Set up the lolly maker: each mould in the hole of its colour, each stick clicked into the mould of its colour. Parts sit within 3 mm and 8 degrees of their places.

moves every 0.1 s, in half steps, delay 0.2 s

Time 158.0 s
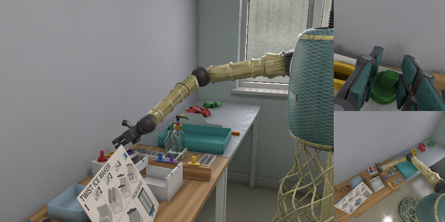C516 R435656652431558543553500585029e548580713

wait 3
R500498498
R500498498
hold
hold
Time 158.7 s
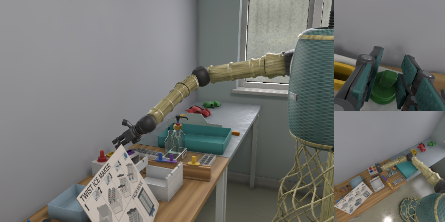C516 R435656652431558543553500585029e548580713

R504480498
R509462495
R523448487500498500500
R540450479500496500523
R561470469500494502500
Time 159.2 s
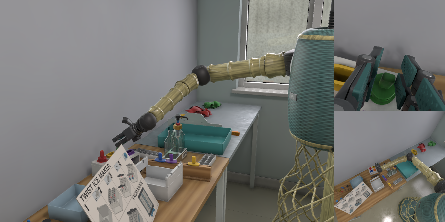C516 R436651652431558543553500585029e549577715

R580498462500490502500
R592514461500488500500e519512528
R594514461502490500500e517514522
R594514459502490502500e514516516
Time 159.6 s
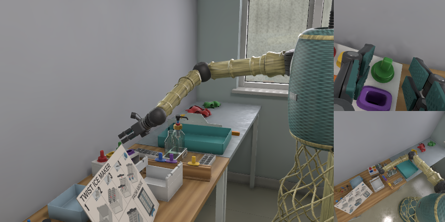C516 R451646645428557539547500588052e552575721

R591512455500488502500e509512509
R592514457500488502500e509512509
R592514459502490502500
R590516459502490500500
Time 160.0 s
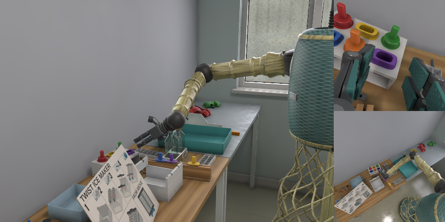C516 R471648636424556533540501592052e554578724

R586514460500490500500
R574512465500490500500
R559510473500492502500
R542508481
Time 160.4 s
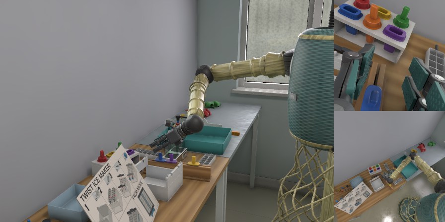C516 R490652628421555527532500595052e555581724

R527506487500498500500
R513504490
hold
hold
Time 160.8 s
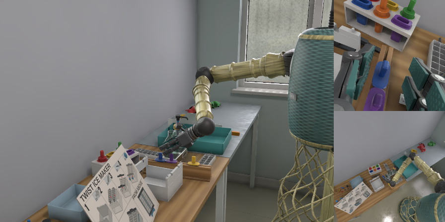C516 R498653624420555524529500596052e555582723

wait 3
R500500500
R500500502
hold
hold
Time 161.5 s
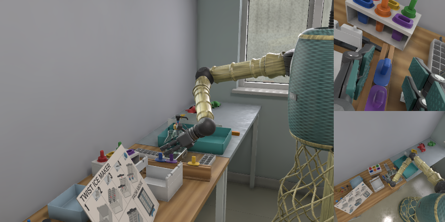C516 R498653624420555524529500596052e555582723

hold
R486508502502500500474
R472518503
R466526504
R470526505
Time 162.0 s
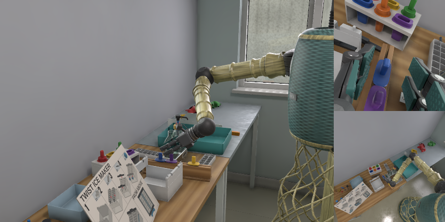C516 R496654625420555525529500596038e555583723

R476522505
R484514504
R492508501
R498502500
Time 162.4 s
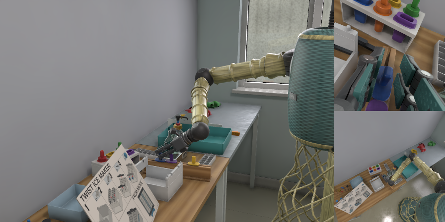C516 R490660626420555525529499596026e554584722

hold
R500498500498500500474
hold
hold
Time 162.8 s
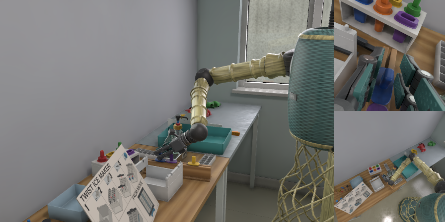C516 R489660626420555525529500596026e554584722

hold
hold
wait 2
R502480500
R502456500e503484512
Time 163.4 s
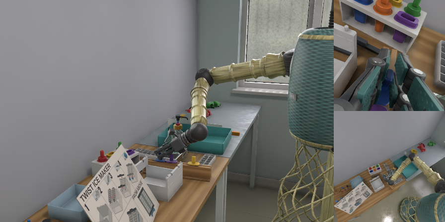C516 R489660626420555524529500596011e555584722

R500426498e502470516
R498410498502498500500e500458514
R490406497502494500500e502452520
R477416497500486500500
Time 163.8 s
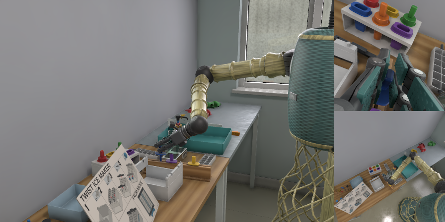C516 R489646626420555524528500596011e555578725

R461448493500476500500
R446478490500468500500
R440496487500462500500
R440500489498460500500
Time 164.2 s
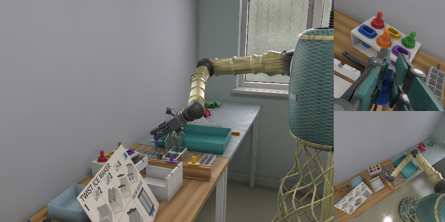C516 R481634625417555511513499599011e557569730

R443502491498462500500
R443502491498462500500
R440502489500462500500
R442506489500460500500
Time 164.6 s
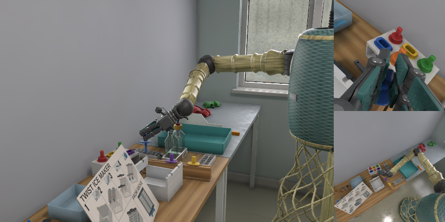C516 R468634622417555488485500599011e560565735

R442508489498460500500
R442506489498462500500
R442508489500462500500
R442508487500462500500
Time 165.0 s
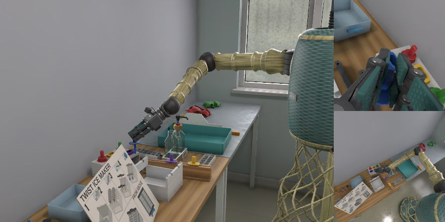C516 R456635620424555465458500591011e560561735

R442510489500462500500
R444510488500462500500
R442508489500464500500
R443504491500466500500
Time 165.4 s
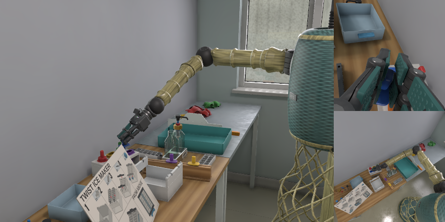C516 R443637617437554445434500575011e553550726

R451502492502470500500
R461500495502476500500
R475500495502482500500
R486502498500488500500
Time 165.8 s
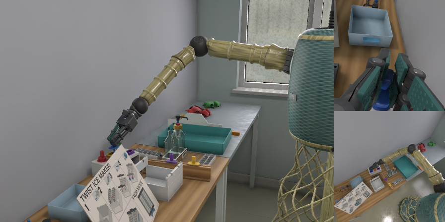C516 R432638616451554432419500558011e543536706

R493502495
hold
hold
hold
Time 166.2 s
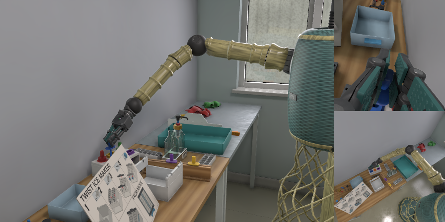C516 R430638615455554429416500554011e541535701

R500500500
hold
R500510502
R502526504
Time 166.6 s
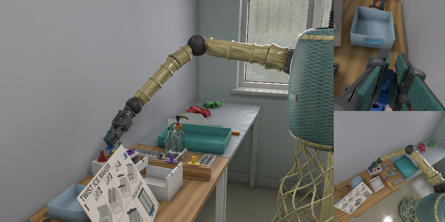C516 R430639615455554429416500554011e541535701

R502544502
R502556500
R502552500
R502538500
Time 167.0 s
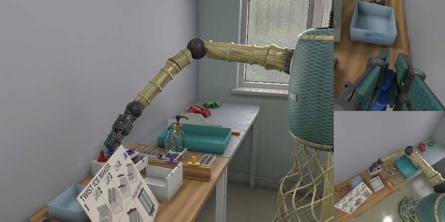C516 R430647616455555429416500554011e540542701

R502528500
R500524500
R500524500
R500522498
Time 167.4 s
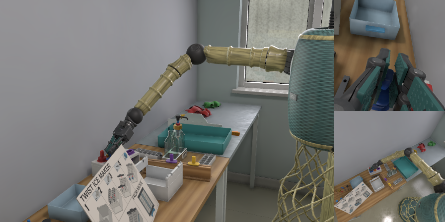C516 R431653616455554429416500554011e540548701

R500522498
R500528498
R498528498
hold
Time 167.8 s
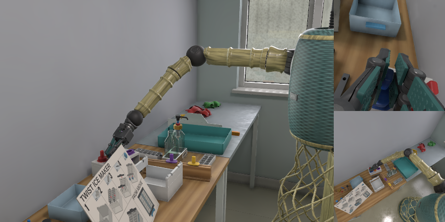C516 R430655615455554429416500554011e539550700

R500528496
hold
hold
R500514498
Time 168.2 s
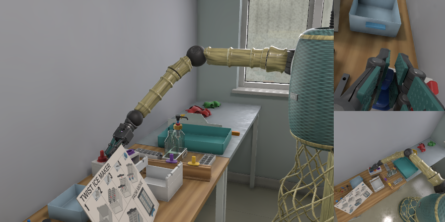C516 R430655615455554429416500554011e539550700

R500502498500500498511
R500500498
hold
R502494502
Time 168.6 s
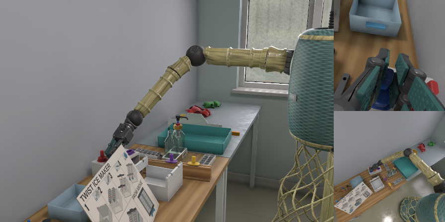C516 R430656615455555429416501554022e539549700

hold
hold
hold
hold
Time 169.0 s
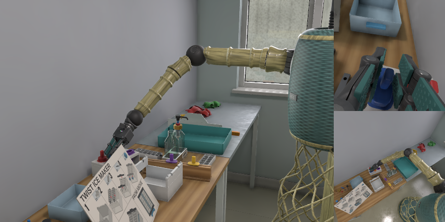C516 R431655616455555429416501554022e540549701

hold
hold
R502498498
hold
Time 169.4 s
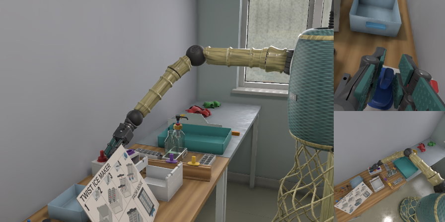C516 R431655616455555429416501554022e540549701

R500500498
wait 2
R502478502
R507454505
R521436508502504502500
